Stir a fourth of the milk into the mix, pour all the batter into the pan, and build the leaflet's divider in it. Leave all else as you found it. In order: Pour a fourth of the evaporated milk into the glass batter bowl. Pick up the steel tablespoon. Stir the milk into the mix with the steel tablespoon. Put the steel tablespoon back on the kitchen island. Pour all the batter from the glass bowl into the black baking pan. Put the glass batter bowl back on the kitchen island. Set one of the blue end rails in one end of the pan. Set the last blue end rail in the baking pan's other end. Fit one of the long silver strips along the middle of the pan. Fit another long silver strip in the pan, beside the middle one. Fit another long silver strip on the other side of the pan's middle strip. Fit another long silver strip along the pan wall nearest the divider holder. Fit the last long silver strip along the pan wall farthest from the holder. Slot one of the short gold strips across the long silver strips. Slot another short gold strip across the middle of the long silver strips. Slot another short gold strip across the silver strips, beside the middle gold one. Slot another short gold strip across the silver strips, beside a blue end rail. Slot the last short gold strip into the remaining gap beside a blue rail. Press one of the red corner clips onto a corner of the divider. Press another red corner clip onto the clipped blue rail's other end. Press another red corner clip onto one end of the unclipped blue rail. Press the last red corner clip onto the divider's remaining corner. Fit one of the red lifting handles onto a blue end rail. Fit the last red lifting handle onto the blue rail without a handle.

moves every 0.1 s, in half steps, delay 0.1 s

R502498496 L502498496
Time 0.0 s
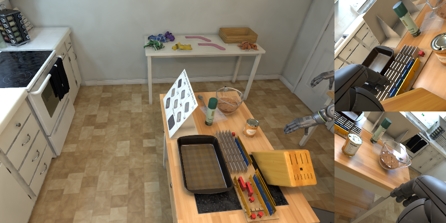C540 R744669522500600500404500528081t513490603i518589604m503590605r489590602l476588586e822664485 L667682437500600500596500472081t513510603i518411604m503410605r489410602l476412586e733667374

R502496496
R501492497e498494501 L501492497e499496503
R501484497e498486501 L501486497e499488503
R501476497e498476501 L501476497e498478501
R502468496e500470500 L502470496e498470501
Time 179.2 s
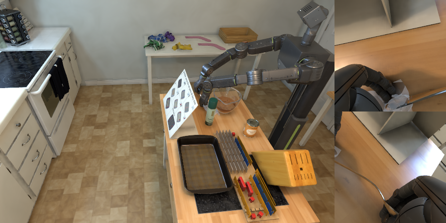C540 R573738601525597503407525474000t515541600i520546604m505539602r492537548l482536543e648660630 L579736567545578544564438545044t513489604i520432606m505433605r492466556l482467550e637657525

R495494515i496481490m499496498 Lm497472499
R494494520
R494494520
R496494519 Li499501499
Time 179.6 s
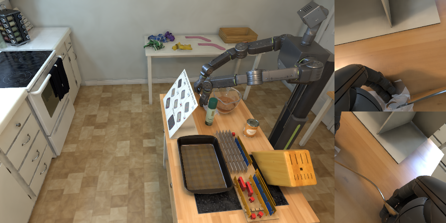C540 R573738601525597503407525473000t515541600i520546604m505538601r492537548l482536543e648660630 L579736567545578544564437545044t513489604i520432606m505433605r492466556l482467550e637657525

Rt504528481i497484492m499490493
hold
hold
Li498502500
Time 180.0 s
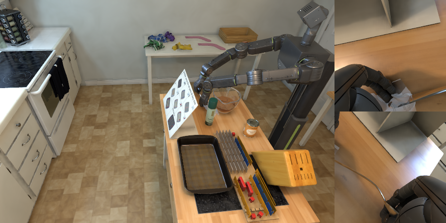C540 R572738602525597503407525473000t515541600i519546604m505537601r492537547l482536543e648660631 L579736567545578544564437545044t513489604i520432605m505433605r492466556l482467550e637657525

hold
Ri498483491
Lm497471499
hold
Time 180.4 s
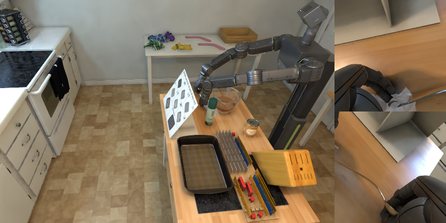C540 R572738602525597503407525474000t515541600i518546604m505537600r492537547l482536543e648660631 L579736567545578544564437545044t513489604i520432605m505433605r492466556l482467550e637657525

hold
hold
hold
Li499502501
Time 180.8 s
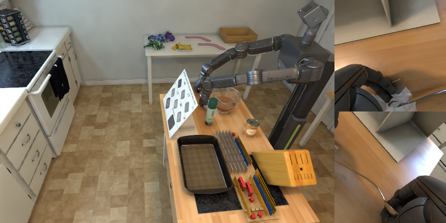C540 R572738602525597503407525474000t515541600i518546604m505537600r492537547l482536543e648660631 L579736567545578544564437545044t513489604i520432605m505433605r492466556l482467550e637657525

Lm496471499
Li499503501
Li499502500
hold
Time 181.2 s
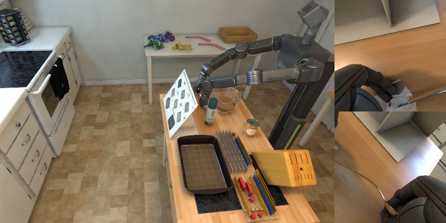C540 R572738602525597503407525474000t515541600i518546604m505537600r492537547l482536543e648660631 L579736567545578544564437545044t513489604i520433606m505433605r492466556l482467550e637657525

Rm499492494
Lm498471499
hold
R496494511 Lm499471499
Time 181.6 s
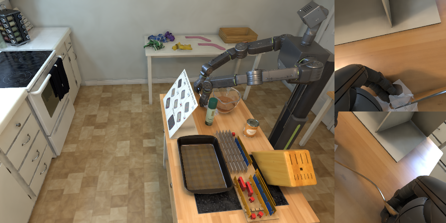C540 R572738602525597503407525474000t515541600i518546604m505537600r492537547l482536543e648660631 L579736567545578544564438545044t513489604i520433606m504433605r492466556l482467550e637657525

Rm499493495
Li499500499m499471499
Lm500471499
Li498500499
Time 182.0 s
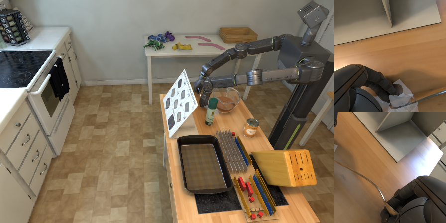C540 R572738602525597503407525474000t515541600i518546604m505537600r492537547l482536543e648660631 L579736566545578544564438545044t513489604i520433606m505433605r492466556l482467550e637657525

hold
hold
Rm499493496
hold
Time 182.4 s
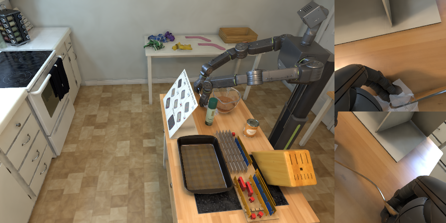C540 R572738602525597503407525474000t515541600i518546604m505537600r492537547l482536543e648660630 L579736566545578544564437545044t513489604i520433605m505433605r492466556l482467550e637657525

Li498500501
hold
Lm500472499
hold
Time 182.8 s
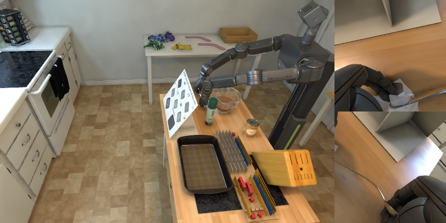C540 R572738602525597503407525474000t515541600i518546604m505537600r492537547l482536543e648660630 L579736566545578544564437545044t513489604i520433605m505433605r492466556l482467550e637657525

hold
hold
hold
hold
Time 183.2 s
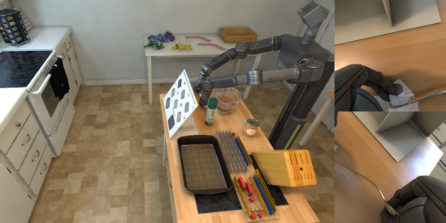C540 R572738602525597503407525474000t515541600i518546604m505537600r492537547l482536543e648660630 L579736566545578544564437545044t513489604i520433606m505433605r492466556l482467550e637657525

hold
hold
hold
hold
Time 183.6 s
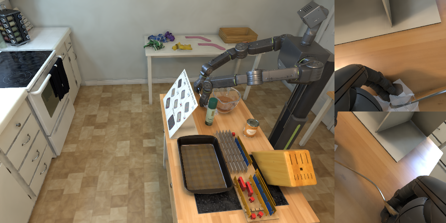C540 R572738602525597503407525474000t515541600i518546604m505537600r492537547l482536543e648660630 L579736566545578544564437545044t513489604i520433606m505433605r492466556l482467550e637657525

hold
Li497499499
hold
hold
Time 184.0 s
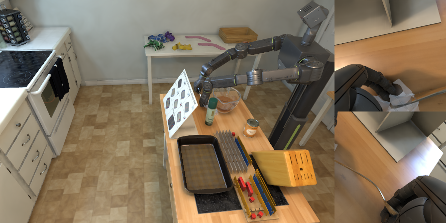C540 R572738602525597503407525474000t515541600i518546604m505537600r492537547l482536543e648660631 L579736566545578544564437545044t513489604i520433605m505433605r492466556l482467550e637657525

R493490505499500515500
R490486502497494527500
R490482500497490537500 Li498500501
R490480500496490540500
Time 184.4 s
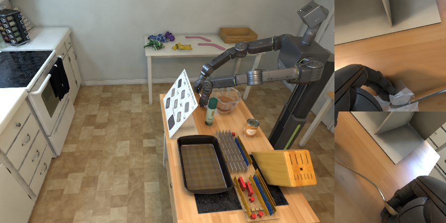C540 R571737602518598504406519472000t515541600i518546604m505537600r492537547l482536543e648659634 L579736566545578544564437545044t513489604i519433605m505432605r492466556l482467550e637657525

R488478500496488540500e501468538 Li498499501
R487478498494488540500t504529480e503480534 Lm500473499
R489480496493486538500e511496537
R489478496491486538500e519522543 Li499499500
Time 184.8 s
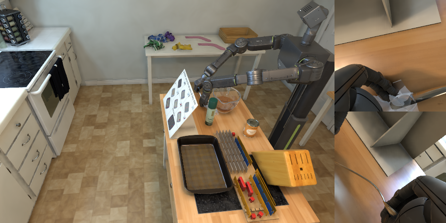C540 R569735601494600505407497464000t515541600i518546604m505537600r492537547l482536542e648654641 L579736566545578544564438545044t513489604i519433605m505432605r492466556l482467550e637657525

R489478496491484538500
R487478494490484541500
R487478494490484541500
R487478494487484539500
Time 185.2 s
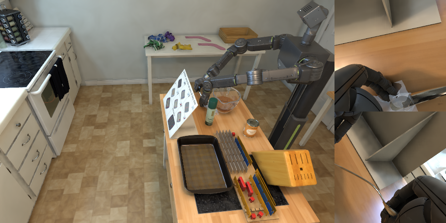C540 R567732599472596502415476454000t514540600i518546604m505537600r492537547l482536542e652659648 L579736567545578544564438545044t513489604i520433605m505432605r492466556l482467550e637657525

R489478496487484539500m499494496 Li499498500
R491478496485484540500i498484492
R495480497485488540500 Lm501474499
R500480498485490540500t505531479m499495497 Lm501474500
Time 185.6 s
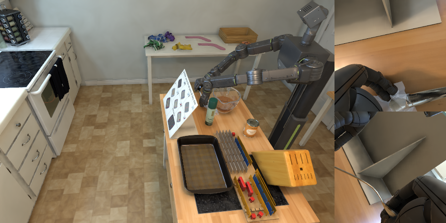C540 R565729597451587494428456446000t514540601i518545603m505536600r492537547l482537542e659672651 L579736566545578544564438546044t513489604i520433605m505432605r492466556l482467550e637657525

R502480502485492540500i497486493 Li499497501
R505480503485492540500
R505482503485494540500 L507512496
R505484505485494536500i499484492
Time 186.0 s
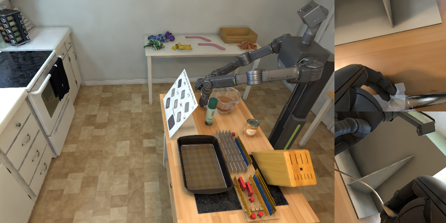C540 R565727596433573486445439443000t514539601i517545604m505536600r492537547l482537542e670689648 L579735566545578544564438546044t513489604i520434605m505432605r492466556l482467550e637657525

R503486505487496525500t505532478 Li499496500m501475499
Rm499496497 Li499495500
Li499494500
Rl500498500 Lm500475500
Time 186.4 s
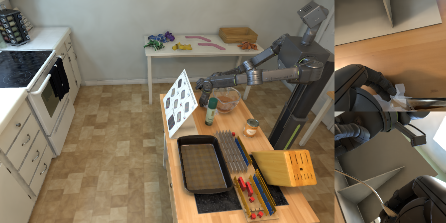C540 R565725596423561481458429444000t515539601i519544604m505536600r492538548l482537542e676698640 L579735566545578544564438545043t513489604i520435605m506432605r492466556l482467550e637657525

Li499493501
Lm500476500
hold
Li499492500
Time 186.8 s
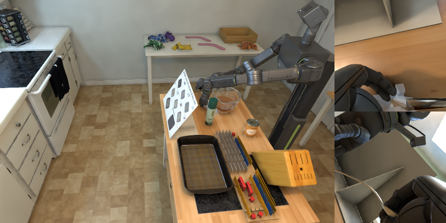C540 R565725596422560481458428444000t515539601i519544604m505536600r492538548l482537542e677698639 L579735566545578544564438545044t513489604i520434605m505432605r492466556l482467550e637657525

Rm499496498
Rt505532478 Li499491500
hold
Rt506532477m499496497 Li499491500
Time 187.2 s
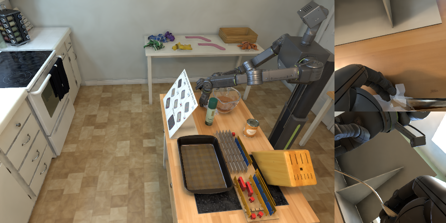C540 R565725596422560481458428444000t515539601i519544604m505536600r492538548l482537542e677698639 L579735566545578544564438545044t513489604i520434605m505432605r492466556l482467550e637657525

Li499490500m500477500
hold
hold
Li499489500
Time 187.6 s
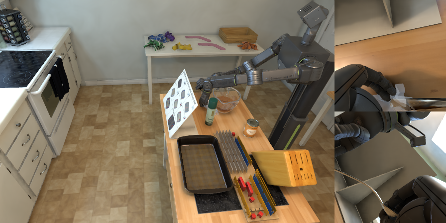C540 R565725596422560481458428444000t515539601i519544604m505536600r492538548l482537542e677698639 L579735566545578544564438545044t513489604i520434605m505432605r492466556l482467550e637657525

hold
hold
Li499488500m501478500
Ri497485491m500497498
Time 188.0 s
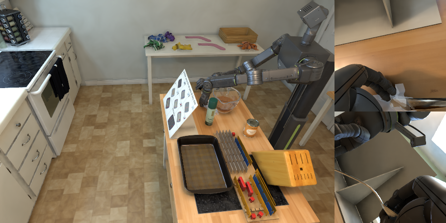C540 R565725596422560482458428444000t515539601i519544604m505536600r492538548l482537542e677698639 L579735566545578544564438545044t513489604i520434605m505432605r492466556l482467550e637657525

hold
hold
Rt507533476i498485492 Li499487499
hold
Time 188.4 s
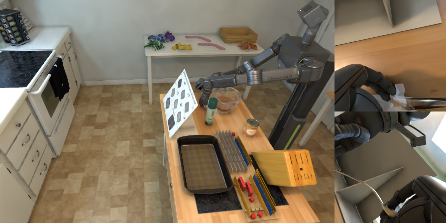C540 R565725596422560481458428444000t515539601i518544603m504535599r492538548l482537542e677698639 L579735566545578544564438545044t513489604i520434605m505432605r492466556l482467550e637657525

Lm501479500
hold
Li498487500
hold
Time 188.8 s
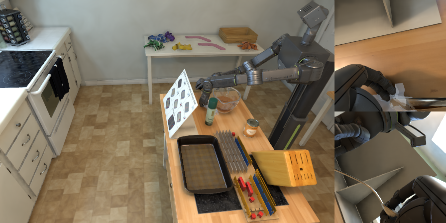C540 R565725596422560482458428444000t515539601i518544603m504535599r492538548l482537542e677698639 L579735566545578544564438545044t513489604i520433605m505432605r492466556l482467550e637657525

hold
hold
Li499487500
Lm501480500
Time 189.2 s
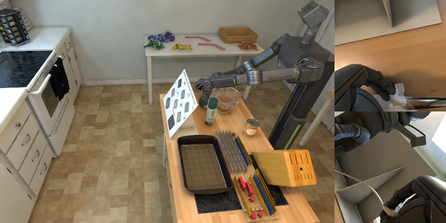C540 R565725596422560482458428444000t515539601i518544603m504535599r492538548l482537542e677698639 L579735566545578544564438545044t513489604i520433605m505432605r492466556l482467550e637657525

hold
hold
Li499486500
Rt507534475i498484491 Lm501480501
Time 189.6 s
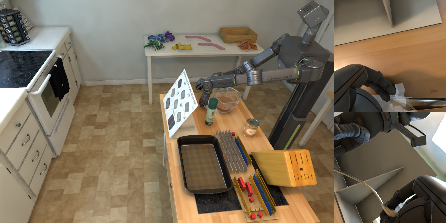C540 R565725596422560482458428444000t515539601i518544603m504535599r492538548l482537542e677698639 L579735566545578544564438545044t513489604i520433605m505432605r492466556l482467550e637657525

hold
hold
Lm501481500
hold
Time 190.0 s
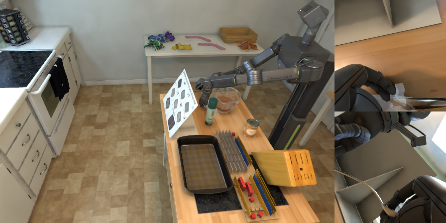C540 R565725596422560482458428444000t515539601i518544603m504535599r492538548l482537542e677698639 L579735566545578544564438545045t513489604i520433605m505432606r492466556l482467550e637657525

hold
hold
hold
Lm501482501
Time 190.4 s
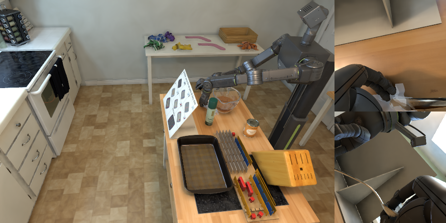C540 R565725596422560482458428444000t515539601i518544603m504535599r492538548l482537542e677698639 L579735566545578544564438545044t513489604i520433605m505432605r492466556l482467550e637657525

Rt507534474
hold
Rm500498499
hold
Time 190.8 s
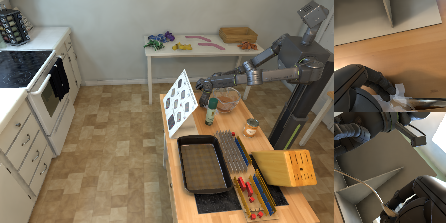C540 R565725596422560482458428444000t515539601i518544603m504535599r492538548l482537542e677698639 L579735566545578544564438545044t513489604i520433605m505432605r492466556l482467550e637657525

R499486506m500499500 Li499485500
R497484507m500503502 Lm502482501
R497482507m500502502r499499499
R497480507m500499499
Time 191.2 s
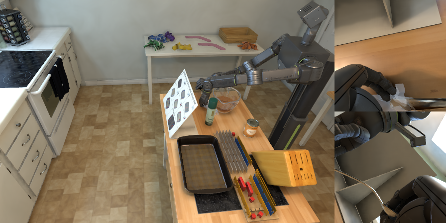C540 R565725596422560482458429444000t515539601i518544603m504536600r492538548l482537542e677698640 L579735566545578544564438545044t513489604i520433606m505432606r492466556l482467550e637657525

R497478507i498484492 Lm501483500
R497480507 Li499488498
Li499489498m499483500
Ri497484491 Li500489498m498483501
